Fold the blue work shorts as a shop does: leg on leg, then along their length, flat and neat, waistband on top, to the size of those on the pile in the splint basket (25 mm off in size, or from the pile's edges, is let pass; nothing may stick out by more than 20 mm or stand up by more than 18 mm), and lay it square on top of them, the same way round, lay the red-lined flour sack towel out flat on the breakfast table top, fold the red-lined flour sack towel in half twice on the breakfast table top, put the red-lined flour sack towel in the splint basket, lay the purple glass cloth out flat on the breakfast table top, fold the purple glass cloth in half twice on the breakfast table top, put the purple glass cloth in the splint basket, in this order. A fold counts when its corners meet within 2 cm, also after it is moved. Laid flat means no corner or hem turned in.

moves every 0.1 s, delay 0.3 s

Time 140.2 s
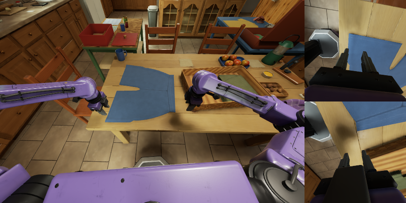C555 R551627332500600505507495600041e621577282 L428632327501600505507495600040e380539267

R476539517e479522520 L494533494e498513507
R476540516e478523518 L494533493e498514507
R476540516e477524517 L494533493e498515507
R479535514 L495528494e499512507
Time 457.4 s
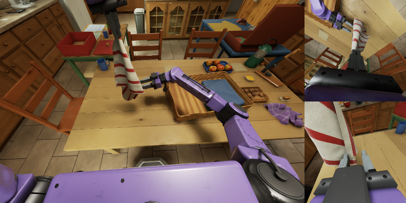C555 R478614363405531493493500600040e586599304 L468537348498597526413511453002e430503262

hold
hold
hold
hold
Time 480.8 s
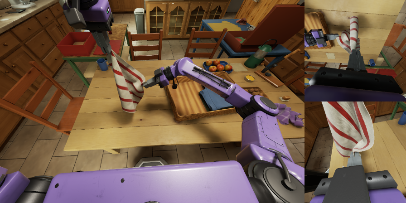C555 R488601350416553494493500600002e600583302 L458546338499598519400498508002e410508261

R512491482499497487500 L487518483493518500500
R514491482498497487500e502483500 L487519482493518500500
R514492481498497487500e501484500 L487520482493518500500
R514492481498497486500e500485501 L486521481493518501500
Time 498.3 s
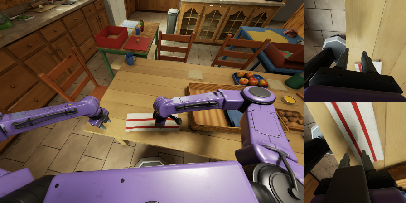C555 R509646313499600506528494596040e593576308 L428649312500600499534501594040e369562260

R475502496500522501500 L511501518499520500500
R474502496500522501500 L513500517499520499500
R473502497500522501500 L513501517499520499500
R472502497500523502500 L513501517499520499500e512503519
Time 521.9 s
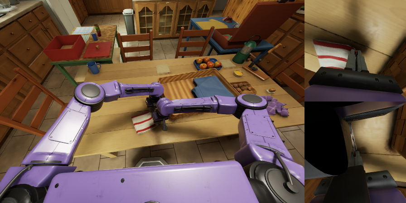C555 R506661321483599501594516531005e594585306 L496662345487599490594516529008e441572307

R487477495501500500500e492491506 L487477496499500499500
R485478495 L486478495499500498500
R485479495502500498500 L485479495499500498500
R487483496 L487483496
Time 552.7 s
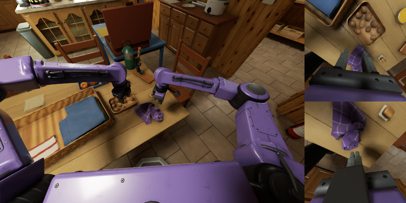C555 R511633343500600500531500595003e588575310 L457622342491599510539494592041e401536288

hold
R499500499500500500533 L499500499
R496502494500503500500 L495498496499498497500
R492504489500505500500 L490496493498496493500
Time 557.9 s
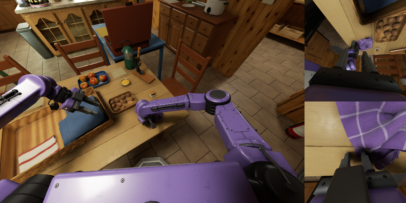C555 R490668323504600504572494570036e567588313 L428610317558582504493500600041e364569237

hold
hold
R500501500
R500502500
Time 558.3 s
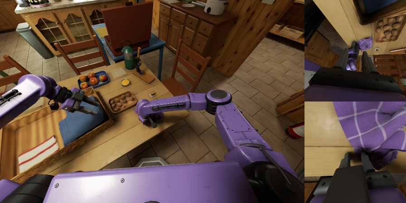C555 R490668324504600504572494570036e568588313 L428610317558582504493500600041e364569237

R500503500e500504499
R500504500e501507498
Re500504499
R501503500
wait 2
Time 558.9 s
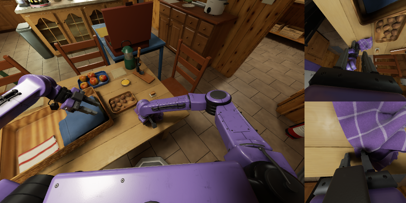C555 R490669324504600504572494570036e568589313 L428610317558582504493500600041e364569237

R501502500500500500492
hold
R502502502500500500492
R503502502
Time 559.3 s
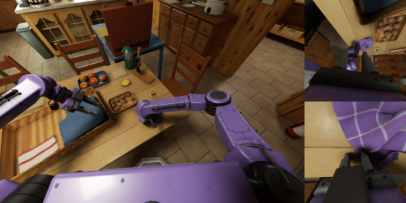C555 R491669324504600504572494570036e568589313 L428610317558582504493500600041e364569237

R504502503500500500492 L500500500
R504502503
R504502503500500499495
R504502503
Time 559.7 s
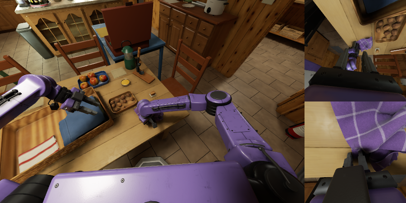C555 R491669325504600505572494570014e568589313 L428610317558582504493500600041e364569237

R504503503499500500497
R503503503
R502503502499500500497
R502503501
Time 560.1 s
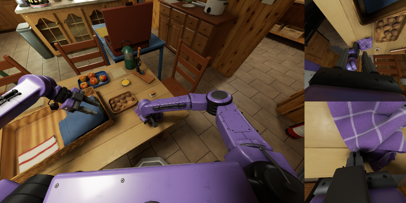C555 R492669326504600505571493570004e569589313 L428610317558582504493500600041e364569237

hold
hold
R501495500
R500486500500499499500e501495501
R498475500501498500500
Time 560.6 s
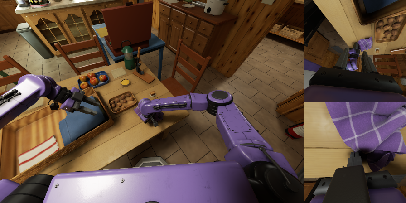C555 R492669326504600504571494570002e569588313 L428610317558582504493500600041e364569237

R497467501501496500500
R498462502500494502500
R499461503498492503500e512484501
R501462504497490505500
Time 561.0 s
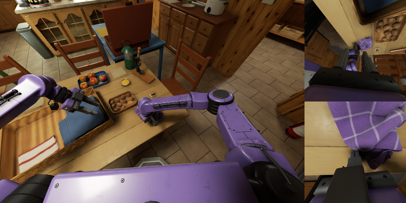C555 R492665326505600504571494570002e570587313 L428610317558582504493500600041e364569237

R502462505497490506500
R503462506498490506500
R503462506498490506500e514487498
R504462506498490505500e515490497
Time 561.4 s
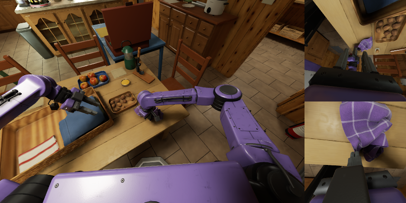C555 R492652327501600504565497576002e573581314 L428610317558582504493500600041e364569237

R504462506498490505500
R504462506499490505500
R503462506500491505500
R503463506501491506500e510488497
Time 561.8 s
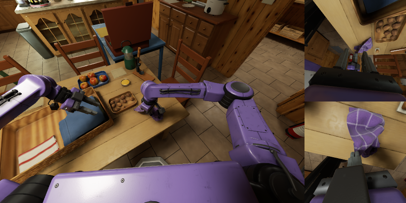C555 R493639329493600501555503584002e579576313 L428610317558582504493500600041e364569237

R503462506501491506500e511491497
R504463506501491506500e510492496
R504463506501491505500e508491497
R503470504501493504500
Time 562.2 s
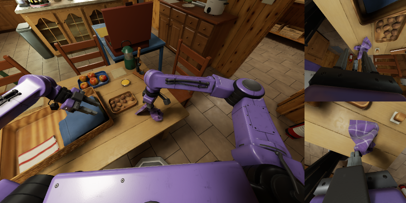C555 R494625331487599499545506589002e583571312 L428610317558582504493500600041e364569237

R502478503501494503500
R501489501
hold
hold
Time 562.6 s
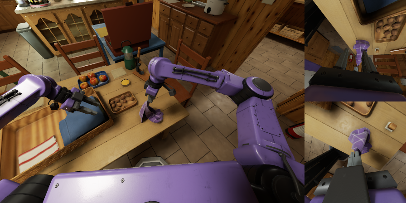C555 R495613333481598499534508594002e586568311 L428610317558582504493500600041e364569237

hold
hold
hold
hold
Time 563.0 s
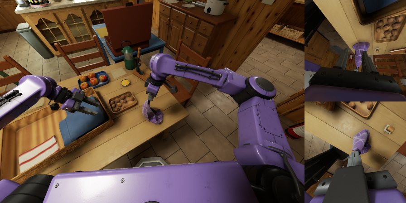C555 R495610334479598499532508595002e587567311 L428610317558582504493500600041e364569237

hold
hold
hold
hold
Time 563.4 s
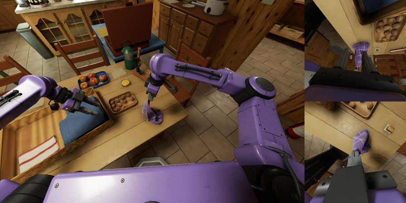C555 R495610334479598499532508595002e587567311 L428610317558582504493500600041e364569237

hold
hold
hold
hold
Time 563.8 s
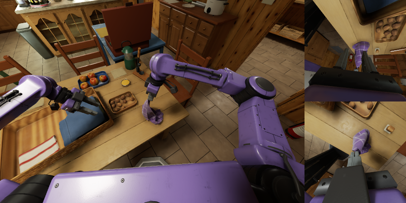C555 R495610334479598499532508595002e587567311 L428610317558582504493500600041e364569237

hold
hold
hold
hold
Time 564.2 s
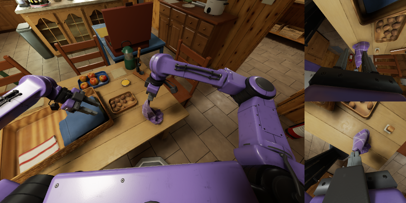C555 R495610334479598499532508595002e587567311 L428610317558582504493500600041e364569237

R501491501500499500500 Le500506501
R501482501500497500500
R502471501501495500500
R503464500501494500500
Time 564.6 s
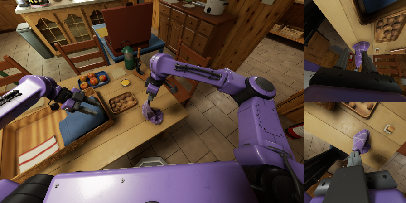C555 R495610334479598499532508595002e587567311 L428610317558582504493500600041e364569237

R504461499501493500500e499481498
R504460499501493500500e498482498
R504460499501493500500e497482498
R504459499502493500500e497480497
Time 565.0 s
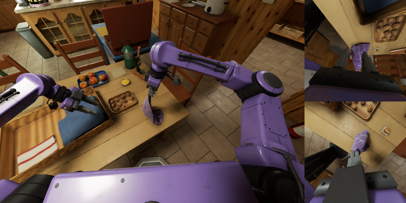C555 R496600334479598499527507596002e587562310 L428608317558582504493500600041e364569237

R504460498501493500500e498479496
R504460498501493500500e497480496
R505460498501493500500e496480496
R505460498502493500500
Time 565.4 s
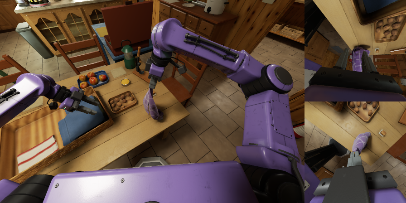C555 R498584334479598499518505598002e586555310 L428609317558582504493500600041e364569237

R505460497502493500500
R506460496502493500500
R507460494501493500500
R507460494501493500500e497480492
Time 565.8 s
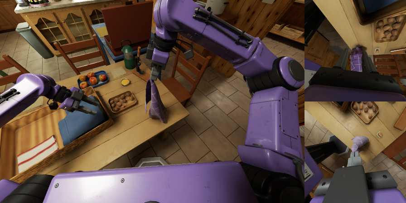C555 R499571333479598499510503599002e585548308 L428609317558582504493500600041e364569237

R507461493501493500500e496481492
R507462492501494500500e496481491
R508462489501495500500e498479489
R509463487501496500500e500479487
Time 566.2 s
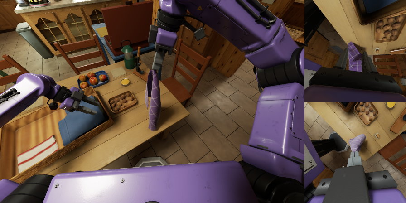C555 R502556331479598498501502600002e584540305 L428609317558582504493500600041e364569237

R510464484501497500500e501478486
R510466483501498500500e502479484
R509473485500498500500e502483487
R506481489
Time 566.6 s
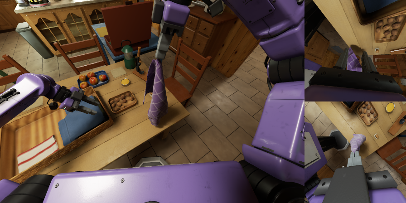C555 R505543327479598499495500600002e583533302 L428609317558582504493500600041e364569237

R503490494
hold
hold
hold
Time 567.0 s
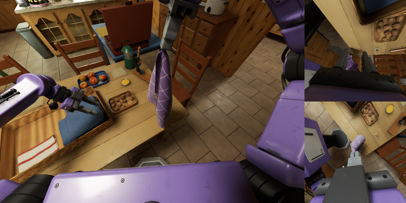C555 R507534323479598499493500600002e584527297 L428609317558582504493500600041e364569237

hold
hold
hold
hold
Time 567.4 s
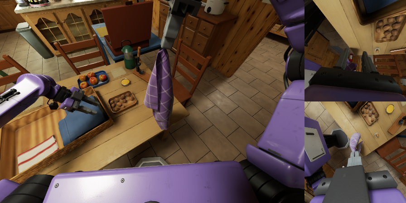C555 R507534322479598498493500600002e584526296 L428609317558582504493500600041e364569237

hold
hold
hold
hold
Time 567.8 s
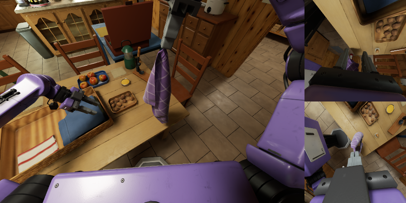C555 R507534322479598498493500600002e584526296 L428609317558582504493500600041e364569237

hold
hold
hold
hold
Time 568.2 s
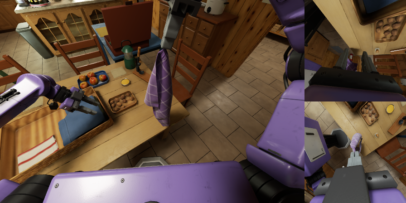C555 R507534322479598498493500600002e584526296 L428609317558582504493500600041e364569237

hold
hold
hold
hold
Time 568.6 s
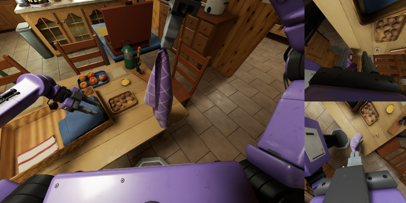C555 R507534322479598498493500600002e584526296 L428609317558582504493500600041e364569237

hold
hold
hold
hold
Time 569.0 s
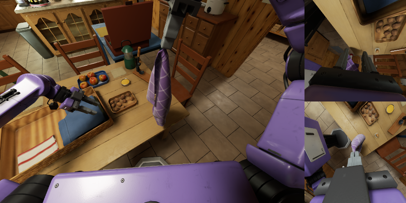C555 R507534322479598498493500600002e584526296 L428609317558582504493500600041e364569237

hold
hold
hold
hold
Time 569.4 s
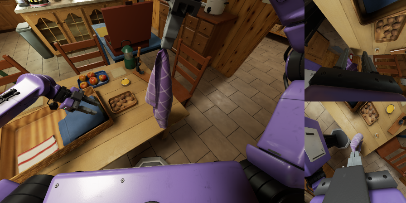C555 R507534322479598498493500600002e584526296 L428609317558582504493500600041e364569237

hold
hold
hold
hold
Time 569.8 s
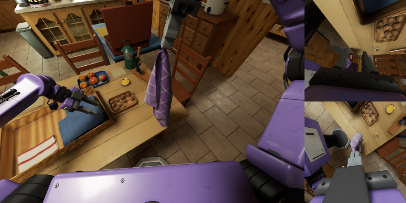C555 R507534322479598498493500600002e584526296 L428609317558582504493500600041e364569237

hold
hold
hold
hold
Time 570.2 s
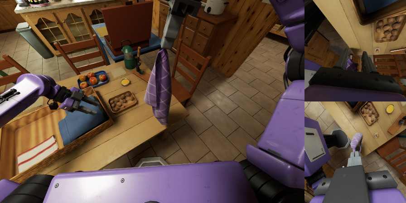C555 R507534322479598498493500600002e584526296 L428609317558582504493500600041e364569237

hold
hold
hold
hold
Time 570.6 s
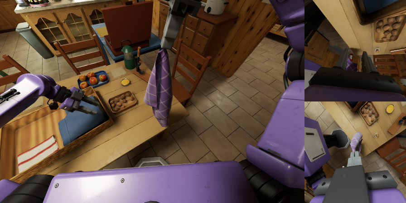C555 R507534322479598498493500600002e584526296 L428609317558582504493500600041e364569237

hold
hold
hold
hold
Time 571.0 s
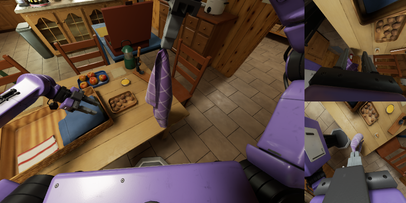C555 R507534322479598498493500600002e584526296 L428609317558582504493500600041e364569237

hold
hold
hold
hold
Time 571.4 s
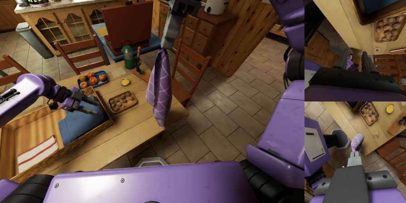C555 R507534322479598498493500600002e584526296 L428609317558582504493500600041e364569237

hold
hold
hold
hold
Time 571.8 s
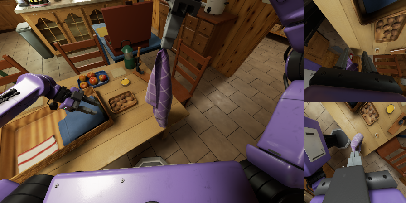C555 R507534322479598498493500600002e584526296 L428609317558582504493500600041e364569237

hold
hold
hold
hold
